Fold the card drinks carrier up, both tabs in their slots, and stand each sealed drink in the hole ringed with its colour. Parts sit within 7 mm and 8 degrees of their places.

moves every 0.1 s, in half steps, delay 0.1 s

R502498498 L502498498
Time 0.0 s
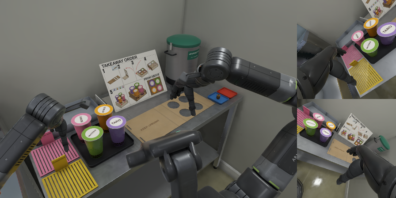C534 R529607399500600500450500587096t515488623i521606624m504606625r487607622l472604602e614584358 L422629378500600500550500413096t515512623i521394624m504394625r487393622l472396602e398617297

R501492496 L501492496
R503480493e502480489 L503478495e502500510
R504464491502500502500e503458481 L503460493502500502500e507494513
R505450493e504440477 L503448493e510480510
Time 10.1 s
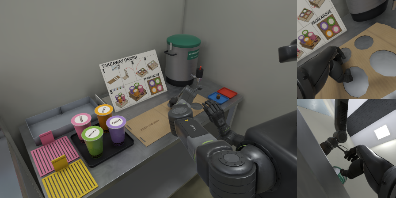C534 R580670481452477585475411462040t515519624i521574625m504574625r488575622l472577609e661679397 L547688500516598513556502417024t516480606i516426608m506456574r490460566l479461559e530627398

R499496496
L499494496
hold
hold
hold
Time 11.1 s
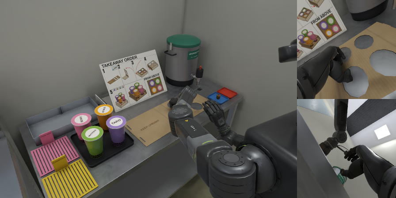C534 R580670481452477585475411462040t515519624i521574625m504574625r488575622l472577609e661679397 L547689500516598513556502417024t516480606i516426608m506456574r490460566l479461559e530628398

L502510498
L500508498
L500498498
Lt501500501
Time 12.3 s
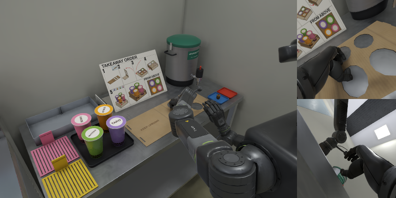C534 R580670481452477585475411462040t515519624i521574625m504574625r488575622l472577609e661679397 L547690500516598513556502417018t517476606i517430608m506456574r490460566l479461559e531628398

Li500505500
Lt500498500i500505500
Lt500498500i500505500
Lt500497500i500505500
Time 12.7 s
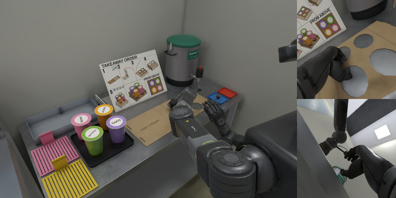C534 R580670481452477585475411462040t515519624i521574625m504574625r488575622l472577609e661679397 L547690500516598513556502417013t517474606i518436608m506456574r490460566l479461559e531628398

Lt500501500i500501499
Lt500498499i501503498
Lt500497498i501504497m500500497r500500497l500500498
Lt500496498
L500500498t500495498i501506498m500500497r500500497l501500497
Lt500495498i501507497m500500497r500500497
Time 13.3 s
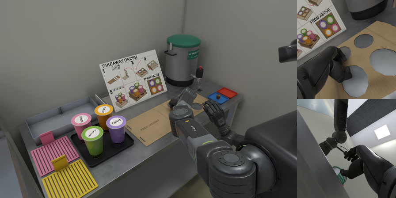C534 R580670481452477585475411462040t515519624i521574625m504574625r488575622l472577609e661679397 L547690500516598513556502417012t517473606i518436608m506456571r490460563l478461558e531628398

Lt500495498i501508497m500500497r500500497l501499498
Lm500500497l500500498
Lm500500497r500500497l500500498
hold
Lm500500497r500499497l500499498
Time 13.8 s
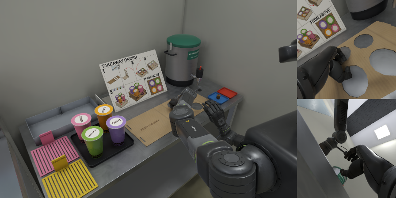C534 R580670480452477585475411462040t515519624i521574625m504574625r488575622l472577609e661679397 L547690500516598513556502417012t517472607i518436608m506456567r490460560l479460554e531628398

hold
Lm500500497l500499498
hold
L499492496502500498500m500499498r499499499l500499498
L497480496505500495500
L497462496508500490500
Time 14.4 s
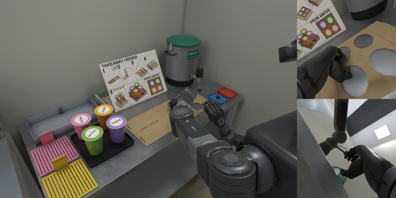C534 R580670481452477585475411462040t515519624i521574625m504574625r488575622l472577609e661679397 L547690500516598513555502417012t517472607i517436608m506456563r490459557l478459552e530628398

L497446494510500488500r500498499
L502440498512500486500
L509440504512500486500
L516448511512500488500e486478503
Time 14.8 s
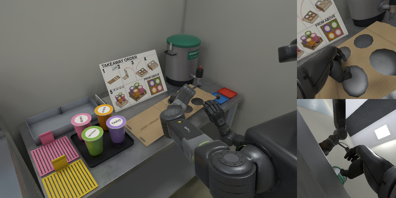C534 R580670480452477585475411462040t515519624i521574625m504574625r488575622l472577609e661679397 L547681500523595519556503417012t517472607i517436608m506455562r490457556l478458551e521627396

L516458511508500490500e495472507
L509476506505500493500e499480506
hold
L500498498
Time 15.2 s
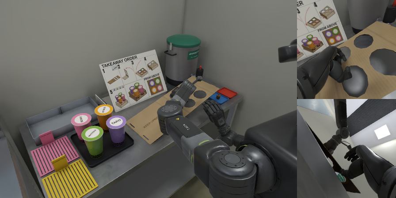C534 R580670481452477585475411462040t515519624i521574625m504574625r488575622l472577609e661679397 L550673503530592525556504417012t517472607i517436608m506455562r490457556l478458551e519623396

hold
hold
R492498514t500505500i500495500m500496500r500495500l500496500
R485500531m500495500l500495500
R479498549500498500500t500505500i500495500m500495500r500495500l500495500
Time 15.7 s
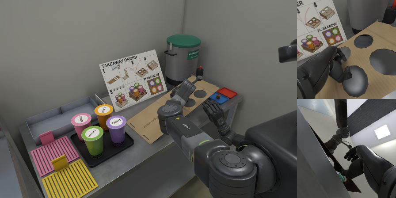C534 R579670482453477585475411462035t515521624i521572625m504572625r488573622l472575609e660679398 L550673503530592525556504417012t517472607i517436608m506455562r490457556l478458551e519623396

R473496554t500504500i500495500m500495500r500495500l500495500
R476494547t500504500i500495500m500495500r500495500l500495500
R480494534t500504500i500495500m500495500r500495500l500495500 L499496496
R491496518t500504500i500494500m500495500r500495500l500495500
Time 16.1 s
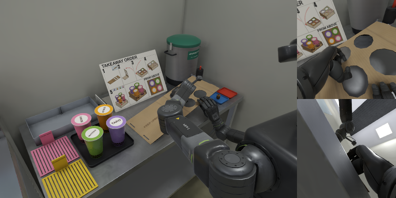C534 R574670493452477584476411461024t515526624i521565626m504565625r488566622l472568609e652676406 L550673503531592525556504417012t517472607i517436608m506455562r490457556l478458551e519623396

Rt500504500i500495500m500495500r500495500l500495500
R500498498t499504500i500494500m500495500r500495500l500495500
Rt499504500i500494500m500495500r500495500l500495500
Rt500505500i500494500m500495500r500495500l500495500
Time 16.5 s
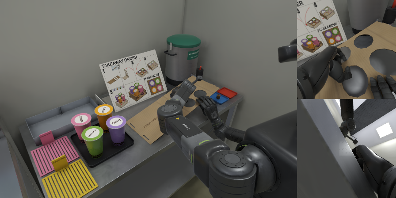C534 R574670494452477584476411462013t515531624i521559626m504560625r488560622l472562609e650675408 L550673503530592525556504417012t517472607i517436608m506455562r490457556l478458551e519623396

Rt500505500i500494500m500495500r500494500l500494500
Rt500505500i500494500m500495500r500494500l500494500
Rt500505500m500495500r500494500l501495500
Ri500498499 Lt500496497i501505498
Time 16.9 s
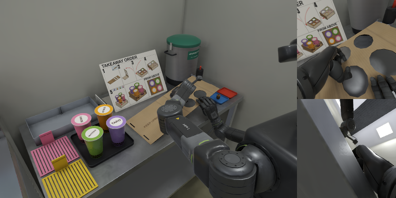C534 R574670494452477584476411462003t515536625i521554626m504554625r488554622l472555609e650675408 L550673503530592525556504417012t517472607i518436608m506455562r490457556l478458551e519623396

Rt501515495i499489496m500497498r500494500l500494500 Lt500498498i501504499m500500501r500501501l500500501
Rt504529486i498481492m500494496l500495500 Lm500500503r500501502l501501502
Rt506539477i497475487m501491494 Lm500501503
Rt505536478i497474486 Lm500501503r500501502l501501502
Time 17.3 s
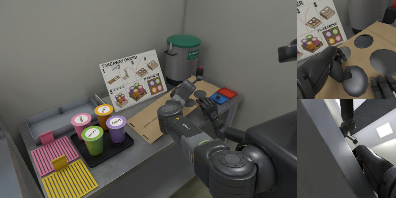C534 R574670494452477585476411462000t516540624i522553627m504551624r487548622l472549610e650675408 L550673503530592525556504417012t518472607i518436609m506455564r490458557l478459552e519623396

Rt504536479i496472486m501490495r502493496
hold
hold
Rr501495497
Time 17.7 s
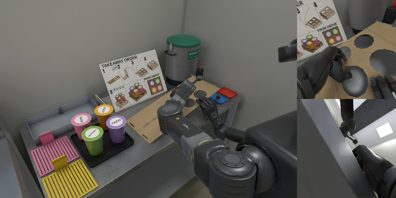C534 R574670494452477585476411462000t516540623i522553626m505550624r488547622l472549609e650675408 L550673503530592525556504417011t518472607i518436609m506456566r490458559l479460553e519623396

Lt500499499i500502499
L500496498t500499500i500501500
Lt500501500i500499500
Lt500502500i500498500
L497486494t500503500i500497500
L494470489t499505500i499494499m500500502r500500502l500500502
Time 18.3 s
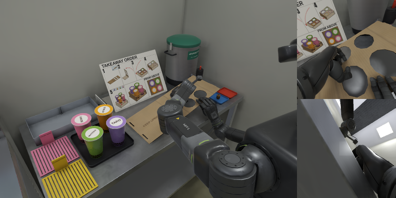C534 R574670494452477585475411462000t516540623i522553626m505550624r488547622l472549609e650675408 L550673503530592525556504417013t517473607i518435609m506456566r490458559l479460553e519623396

L483454475t498509500i498490499m500500505l500502503
L473446456t499506499i499492499m500500506l501502503
L470452449m500500505r500500502l501501503
L475462456m500500503
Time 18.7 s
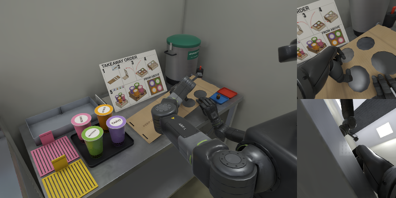C534 R574670494452477584476411462000t516540623i522553626m505550624r488547622l472549609e650675408 L547665499530592526556504417025t516481607i516426608m506456571r490458561l479461556e511620394

L484476470m500500502r500500502l500500502
L493488487r500500502
Lr500500502l500500502
Lr500500502
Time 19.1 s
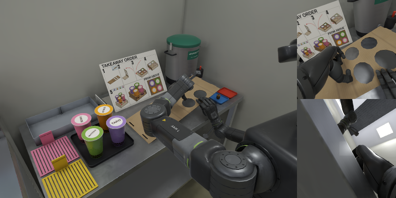C534 R573670494452477584475411462000t516540623i522553626m505550624r488547622l472549609e650675408 L544660492530592526556504417026t516481606i517425608m506456574r490458563l479462558e504619390

hold
Lr500501501
Lt500502504i499497505m500500504r500501501
Lt503509513i500487515m499495523r500503512l501501504
Lt500519517i502477516m498472544r498494538l501499526
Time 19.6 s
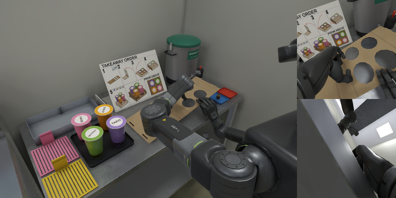C534 R573670494452477584475411462000t516540623i522553626m505550624r488547622l472549609e650675408 L544660493530592525556504417027t516482607i516424609m506456575r490459565l479461560e504619390

Lt497526513i503475510m498448545r496456555l497476546
Lt498521505i503485503m499448528r496434543l492442540
Rt503536480i496472485m500491495 Lt499513500i503496501m500463509r496442519l492439519
Lt500505499i503498500m500481500r502473501l496457498
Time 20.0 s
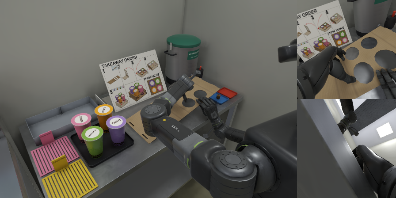C534 R573670494452477584475411462000t516540623i522553626m505550624r488547622l472549609e650675408 L544660493530592525556504417088t515507624i518396624m504412625r486425622l476441606e504619390

Lr502490498l500485495
Lm500496499l500493496
L497498494t500497501i500504501m500503500r500500499l500502501
L491498485503500506500t500491501i500511501m500509500r500508500l500507504e486494492
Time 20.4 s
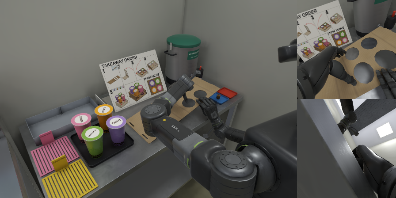C534 R573670494452477584475411462000t516540624i522552626m504550624r488547622l472549609e650675408 L544660493530592525556504417096t515512623i521394624m504394625r488395622l472398604e504619390

L483498473508502509500t500489501i500515501m500512500r500512500l500511505
L472498456513504514500t500488500i500512500m500512500r500512500l500510504
L463504442516506519500t500489500i500511500m500512500r500511500l500509502
L455504433519506523500t500488500i500512500m500512500r500512500l500511501
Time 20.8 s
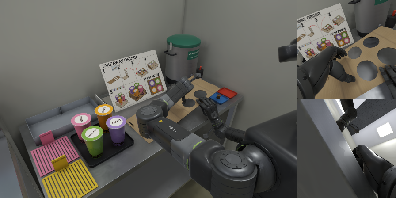C534 R574670494452477584476411462000t516540624i522552626m504550624r488547622l472549609e650675408 L541660488526592529555511417079t515501624i521409625m504405625r488406622l472408608e498619386

L452504430519506525500t500486500i500512500m500512500r500512500l500511500e436508439
L452504428519506525500t500488500i500512500m500512500r500512500l500510500e439506436
L452504428519508527500t500489500i500505500m500511500r500510500l500504500e445510433
L452506428521508525500t500497500i500505500m500505500r500505500l500503500e448514428
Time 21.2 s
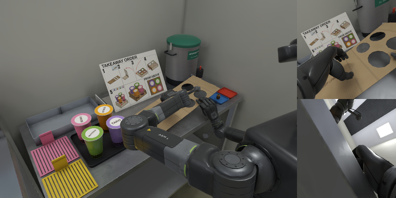C534 R573670494452477584475411462000t516540624i522552626m504550624r488547622l472549609e650675408 L531661475511591541548531418049t515486624i521423625m504420625r488420622l472422609e485621375

L452506428521508525500t500498500i500502500m500504500r500503500
L452506428519508525500t500499500i500503500m500501500
Rt502536480i496472485m501492496 L452504428519506527500t500487498i500507499m500504499
L452508426521506527500t500498500i500501500m500501500e466510417
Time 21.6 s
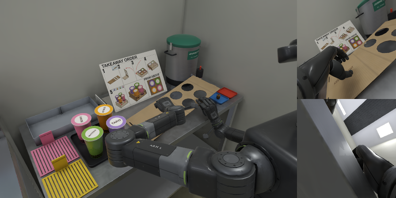C534 R573670494452477584475411462000t516540624i522552626m504550624r488547622l472549609e650675408 L520662462498585553536550421039t515481624i521428625m504427625r488426622l472425609e475624359

L452510428521506525500i500498500
L453516434519506523500
L458528441514506520500i500498500m500499500
R500500498 L467540455511504514500
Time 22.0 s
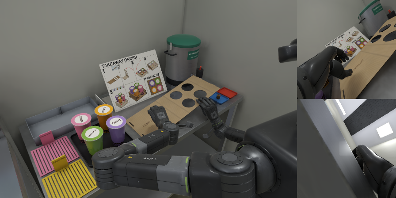C534 R573670494452477584475411462000t516540624i522552626m506550625r488547622l472549609e650674408 L510664448486575565523566428035t515478624i521428625m504428625r488426622l472425609e469626343

R500502498500500498500 L474548470
R500504498499500496500 L482550481e501516484
R502506498497500494500 L485546486e502512491
R501508496497500494500 L490538492
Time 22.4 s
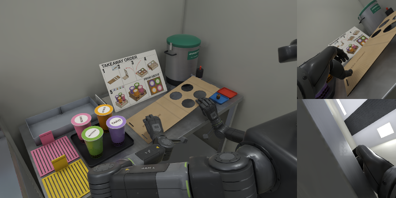C534 R573670494451478585474411462000t516540624i522552626m506550624r488547621l472549609e650675408 L504673441483571568517571431037t515479624i521428625m504427625r488426622l472425609e468630334

R499506496499500494500 L497528494
R499508496499498494500 L500522498
R499506496499498494500 L502518498
R499504496 L500518500500500502500
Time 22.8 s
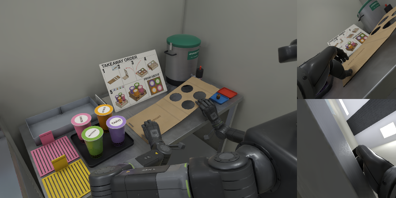C534 R573672493450481585471412463000t516540624i522552626m506550624r488547621l472549609e651675408 L502680440483571569517571431035t515477624i521428625m504427625r488426622l472425609e469632333

R500502498499500496500 L500518500t499505501
L500516502t499507501
R500498500 Lt499509501
Lt499512502
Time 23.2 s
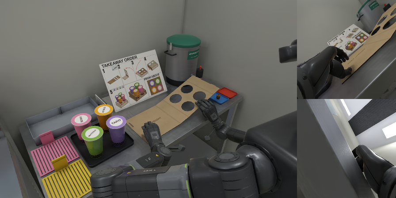C534 R573673493450483585468412464000t516539624i522551626m506550625r488548622l472549609e652675407 L503682440483570569517571432029t516472623i521428625m504427625r488426622l472425609e470633333

Lt499513502
Lt499515502
Lt499516502
Lt499518502
R501498504 Lt499519502
L500510500t499520502
Lt499520502
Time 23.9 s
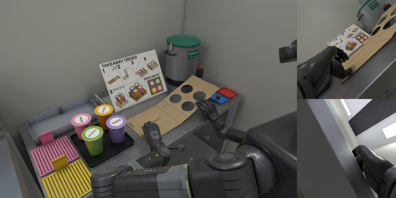C534 R572673493450483585468412464000t516539624i522551626m506550625r488548622l472549609e652675407 L503681440483570569517571432031t516473623i521428625m504427625r488426622l472425609e470633334

Lt499521502
Lt498522502
Lt498523502
R500492500502500498500 Lt498523502
R495480495504500491500 Lt498524501
R488466490511498484500 Lt498525501
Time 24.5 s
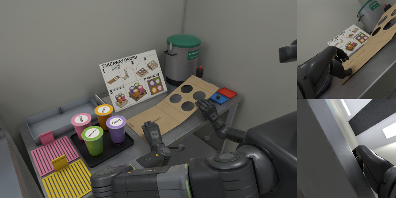C534 R572673493449483585468413464000t516539624i522551626m506550625r488548622l472549609e652675408 L502681440483570570517572432033t515475624i521428625m504427625r488426622l472425609e470633334

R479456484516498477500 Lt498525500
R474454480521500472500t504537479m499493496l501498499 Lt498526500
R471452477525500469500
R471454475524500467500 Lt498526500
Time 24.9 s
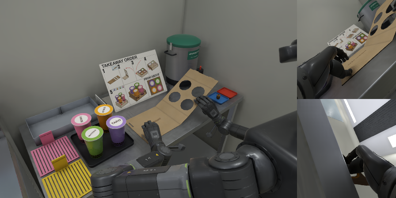C534 R569666490447483583455423455000t515539624i521551626m505550625r488549622l472549609e658674408 L503681440482570570517572432034t515477625i521428625m504427625r488426622l472425609e470633334

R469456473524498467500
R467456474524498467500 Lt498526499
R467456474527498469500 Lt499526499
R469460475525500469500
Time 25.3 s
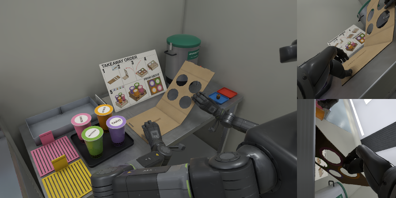C534 R563657485443481580439444443000t516539624i521551626m504550624r488548622l472548609e665670412 L503681440482570570517572432035t515478625i521428625m504427625r488426622l472425609e470633334

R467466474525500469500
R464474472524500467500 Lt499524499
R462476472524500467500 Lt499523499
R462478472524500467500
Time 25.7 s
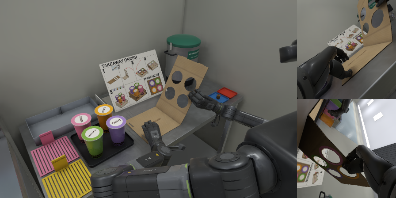C534 R556650480439481577429469436000t516539624i521551626m504550624r488548622l473548609e668664418 L503681440482570569517572432037t515479624i521428625m504427625r488426622l472425609e470633334

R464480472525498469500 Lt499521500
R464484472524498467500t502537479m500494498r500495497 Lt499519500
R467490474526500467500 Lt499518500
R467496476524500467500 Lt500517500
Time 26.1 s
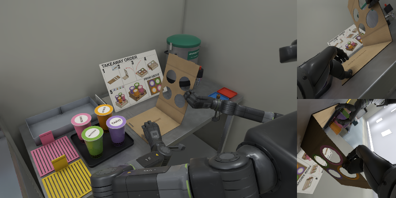C534 R548646474435482573426497433000t517539624i521551626m504550624r488547621l473547609e670655427 L503681440482570569517572432037t515479623i521428625m504427625r488426622l472425609e470633334

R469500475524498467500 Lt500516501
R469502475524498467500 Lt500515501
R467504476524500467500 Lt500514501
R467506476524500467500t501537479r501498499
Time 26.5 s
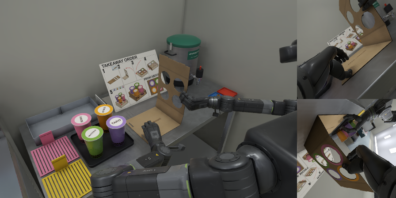C534 R542645469431484570428526435000t517539624i521551626m503549625r487546620l473547609e668640438 L502681440482570569517571432036t515478623i521428625m504427625r488426622l472425609e470633334

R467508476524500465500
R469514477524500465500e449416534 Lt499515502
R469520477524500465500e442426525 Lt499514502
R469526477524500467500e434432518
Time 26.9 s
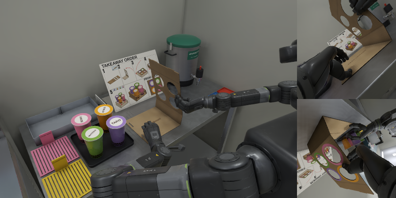C534 R535646464428488568437552443000t517539624i521552626m503548625r488545620l473547609e660622446 L502681440482570569517571432035t516477622i521428625m504427625r488426622l472425609e470633334

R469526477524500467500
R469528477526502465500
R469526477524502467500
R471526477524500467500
